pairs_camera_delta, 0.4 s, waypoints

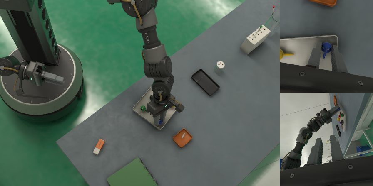R -305 -46 1208, 96 28 5, -16 38 91, 18. L 81 113 1301, -2 71 70, -77 44 -46, 22. Camera 1246, 7 -41 -91

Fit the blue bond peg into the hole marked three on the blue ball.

R: position x=+1 y=+1 z=-1 rotation rx=+10.9 ry=+3.4 rz=+0.6 | L: position x=-9 y=-20 z=-38 rotation rx=+1.3 ry=-1.5 rz=-0.9 grip=-22
